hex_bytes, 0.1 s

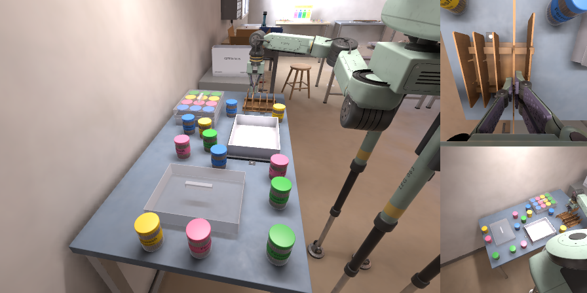R 172 417 1100, 0 100 0, -98 0 18, 2. Base. Camera 506, -1 58 82, 100 1 0

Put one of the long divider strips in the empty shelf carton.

86380373B800800800FEF800800800
